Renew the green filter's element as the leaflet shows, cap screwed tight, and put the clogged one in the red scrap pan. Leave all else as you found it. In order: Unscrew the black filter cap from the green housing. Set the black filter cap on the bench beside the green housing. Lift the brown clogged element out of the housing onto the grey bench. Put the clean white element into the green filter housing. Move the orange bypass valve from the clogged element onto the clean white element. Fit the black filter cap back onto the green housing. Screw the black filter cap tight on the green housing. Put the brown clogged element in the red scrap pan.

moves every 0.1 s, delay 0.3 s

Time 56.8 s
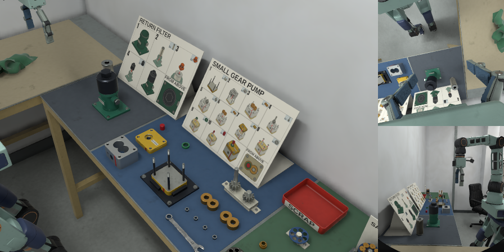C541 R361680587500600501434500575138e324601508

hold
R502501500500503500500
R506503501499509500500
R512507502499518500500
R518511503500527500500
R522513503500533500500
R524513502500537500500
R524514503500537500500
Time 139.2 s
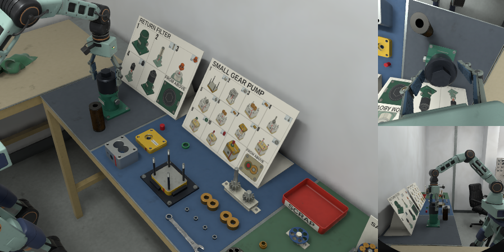C541 R414733594500600500404500530097e376626524

R500500500501447499500e513509489
R500500500501446500500
R501500500500446500500
R501500500501448499500
R500500500501448499500
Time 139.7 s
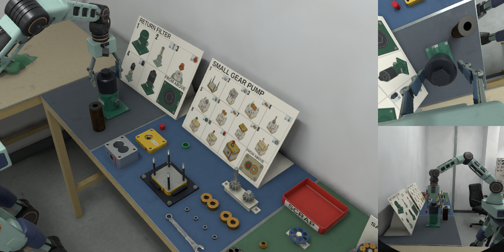C541 R414733594500600500424500435097e382630519

R500500500501446499500
R500501500500447499500e513514491
R500500500500447499500
R501500500501451500500
R500500500501470500500
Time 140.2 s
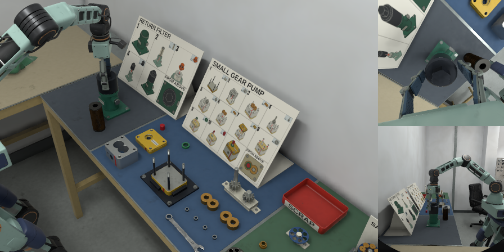C541 R414733594500600500514500401097e388635514

R500500500500489500500
hold
hold
R500501500500501500460
R500500500500501500460
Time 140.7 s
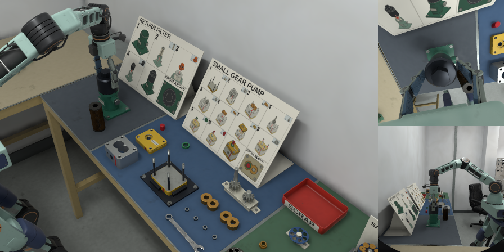C541 R414733594500600500566500425097e393640511

R500500500500500500460
R500500500500500500460
R500500500500500500490
R500500500500500500490
R500500500500504500490
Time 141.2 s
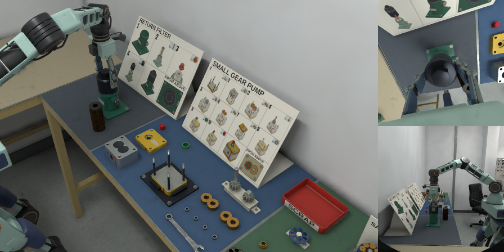C541 R414733594500600500566500425081e393640511

R500500500500523500500
R500500500500544501500
R500500500499554501500e490489507
R499501500499554501500
R499501500499554501500
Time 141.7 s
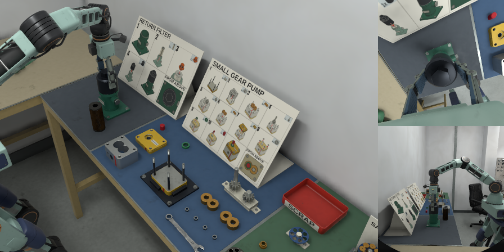C541 R414733594500600500546500411081e392639512

R499501500499554501500
R499501501498555501500
R499501501498555501500e490493511
R499501501498554502500
R499501501498555502500
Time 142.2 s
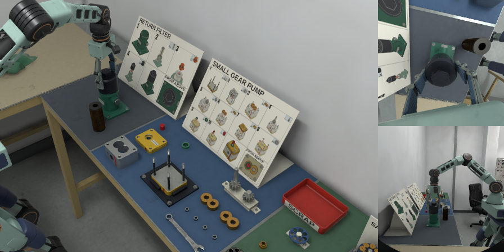C541 R414733594500600501448501415081e385632516

R499501501498555502500
R499501501499554503500
R499501501499554503500
R499501501500555503500e493498509
R500501501500556502500
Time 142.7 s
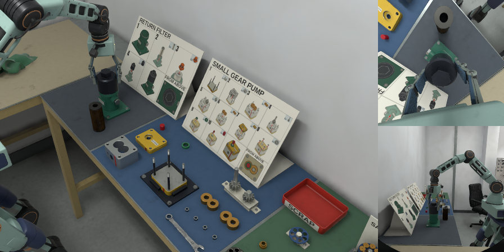C541 R414733594502600500400502501081e378627522

R500501500500555502500
R500501500501555502500
R500501500501555501500
R500501500501555501500e493497506
R500501500500555501500
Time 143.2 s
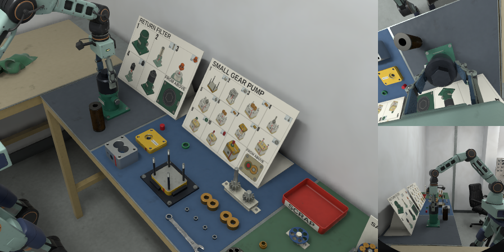C541 R414733594501600499450501586081e372625528

R500501499500555500500
R500501499500554500500
R500501499499555500500
R500501499499555500500
R499501499498555500500e491500508
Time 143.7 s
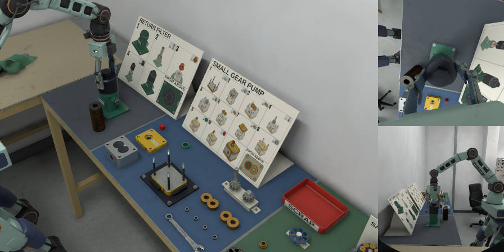C541 R414733595500600500549500587081e367623533

R499500499498553501500
R499500499499543501500
R499500499499534501500
R499500498499530501500
R499500498499529501500
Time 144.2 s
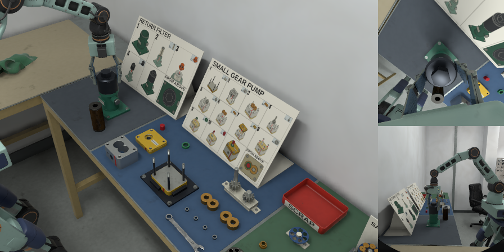C541 R414732595501600501600499506081e361622537

R499500498499529501500
R499500499499528502500
R500500499499519501500
hold
R500500500
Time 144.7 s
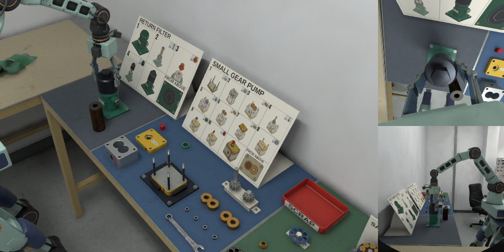C541 R414732594500600501589500454081e358622540

hold
R500500500500505500516
hold
hold
hold
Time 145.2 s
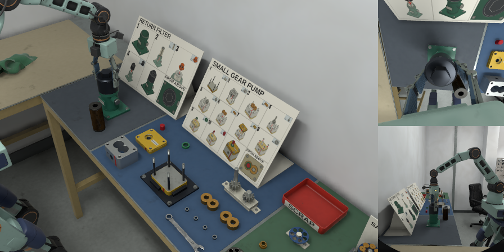C541 R414732594500600500585500447081e357623541

R500499500500500500500
R500494500500497500500
R500486500500494500500
R500474500500489500500
R500465499500485500485
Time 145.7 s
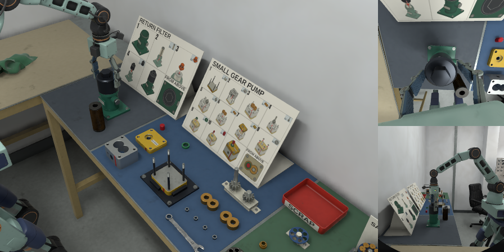C541 R414732594500600500583500444097e357623541

R499464496500483500500
R498469490500481500500
R495483477500481500500
R492496465500481500500
R490502459500481500500
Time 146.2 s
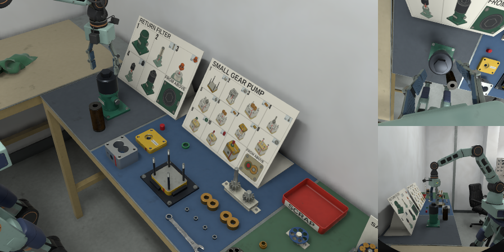C541 R414716593500600500594500467085e355619536

R490506457500481500500
R490512457500481500500
R491518460500483500500
R493529470499487500500
R495537482499492501500
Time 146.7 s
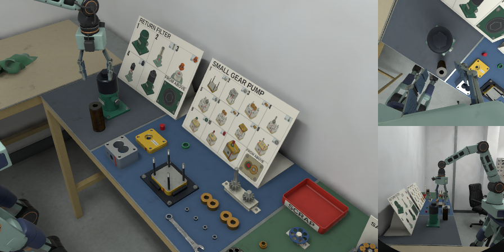C541 R410716573500600501600500502082e349610523

R498532492499496501500
R500520497
R500508500
hold
hold
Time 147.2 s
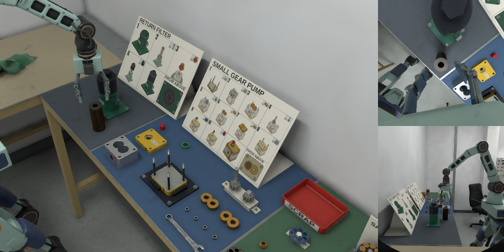C541 R407731562500600500598500520082e350609520

R500500500
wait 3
R500505500500500500493
R500510500
R500514500
R500516500e509505502
R500515500
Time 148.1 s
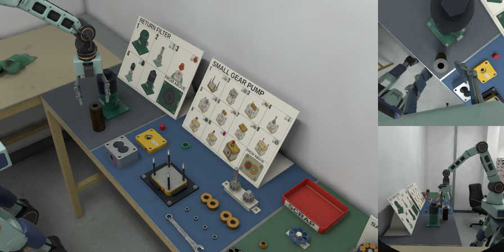C541 R407733562500600500598500520082e351610521

R501511500
R500506500
hold
hold
R500499500500500500460
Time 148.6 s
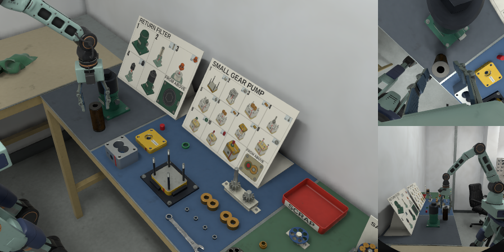C541 R407740562500600500598500520075e355613523

R500500500500500500460
R500500500500500500460
R500500500500500500460
R500500500500500500460
R500500500500500500490
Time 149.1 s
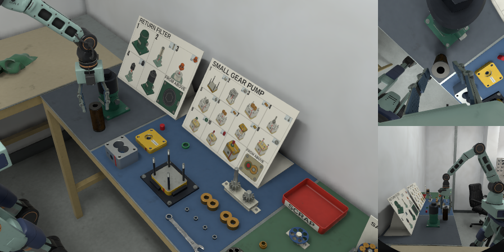C541 R407741562500600500598500520066e355613523

R500500500500500500490
R500500500500500500490
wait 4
R500494500500499500500
R500487500500496500500
R500475500501492500500
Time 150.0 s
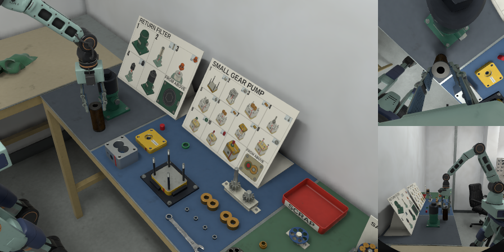C541 R407741562500600500598500520049e355613523

R502464499501489500500
R506455495500486500500
R509453491500484500500
R515453485500483500500
R518458480500484500500
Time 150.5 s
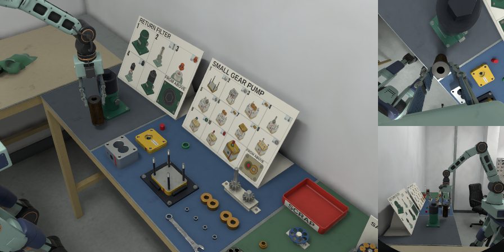C541 R407731561500600501595500530049e351609519

R520463479500486500500
R517469482500488500500
R512478487500491500500
R507487492499494500500
R503494496
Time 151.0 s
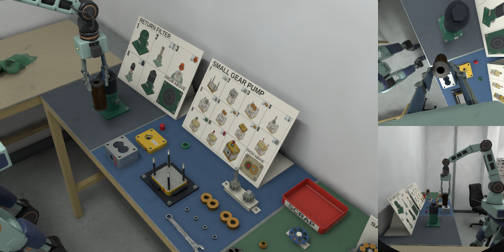C541 R415707553500600501582500557049e346606510

hold
R500500500
hold
hold
hold
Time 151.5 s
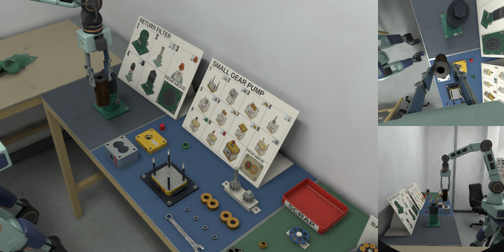C541 R419700549500600500577500564049e345605509

hold
B500498500
B500496500
B501493500
B501491500
B501489500
B502488500
B502486500
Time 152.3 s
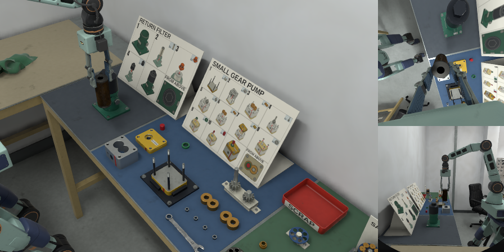C541 R420701548500600500577500564049e347605508

B502483500
B502481500
B502479500
B503477500
B503475500
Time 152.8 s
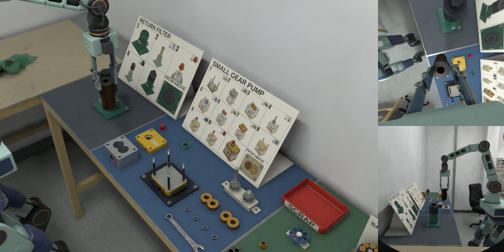C541 R425701543500600500577500564049e352605503

B503474500
B503473500
B503471499
B503469499
B504468500
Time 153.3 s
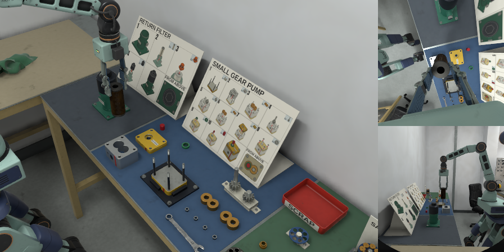C541 R435701534500600500577500564049e362605495

B504467500
B504465500
B504464500
B504463500
B504463500
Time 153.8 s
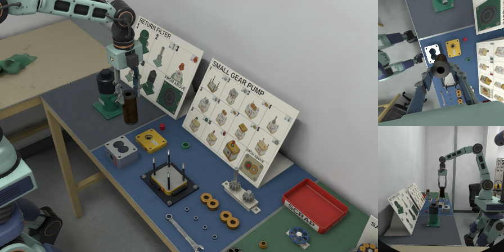C541 R448701523500600500577500564049e374605483

B505462500
B505461500
B504461500
B504460500
B505460499
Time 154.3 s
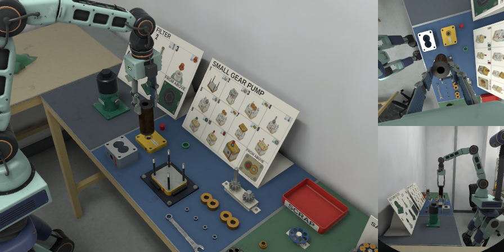C541 R463700509500600500577500564049e390605469

B505459499
B505460500
B505459500
B504460500
B504460500
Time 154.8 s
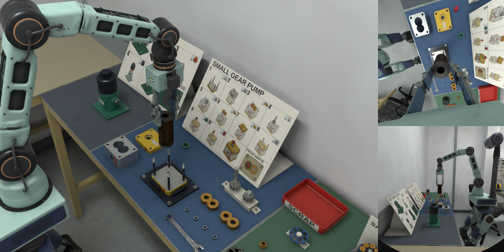C541 R479701494500600500577500564049e406605455

B504460500
B505461500
B505462500
B504463500
B504463500
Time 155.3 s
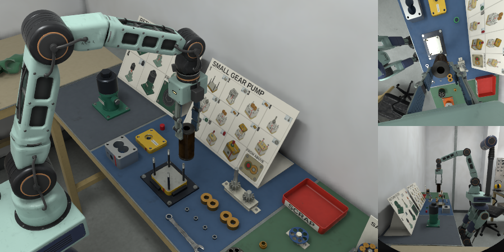C541 R496701480500600500577500564049e422605440

B504464499
B504465499
B504466500
B504468500
B504469500
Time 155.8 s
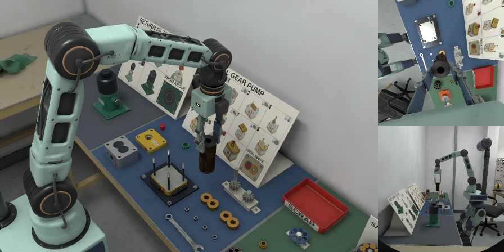C541 R511701466500600500577500564049e438605426

B503470500
B503472500
B503473500
B503476500
B503477500
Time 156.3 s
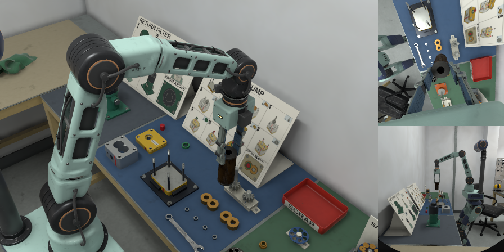C541 R524701454500600500577500564049e451605414

B502478500
B502481500
B502483500
B502485500
B501487500
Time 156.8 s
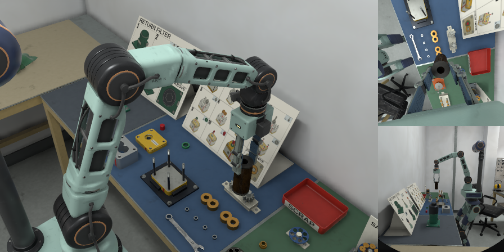C541 R534701445500600500577500564049e461605405

B501489500
B501491500
B501493500
B501495500
B501497500
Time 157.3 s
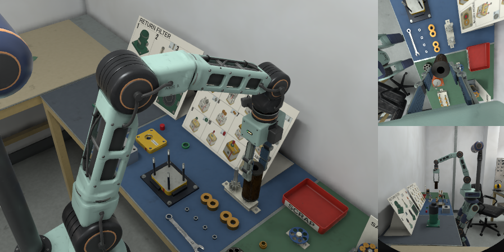C541 R540701439500600500577500564049e467605400

hold
hold
hold
R505501502
R512503505501499500500
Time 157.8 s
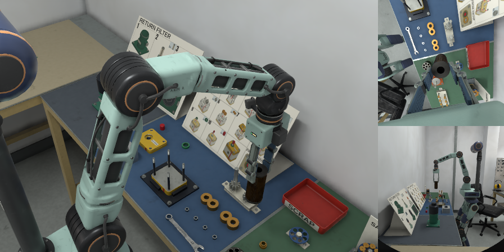C541 R542701438500600500577500564049e469605398

R522507509501497500500
R531509513500496500500
R539511517500495500500
R544513519501495499500
R545514519501495499500
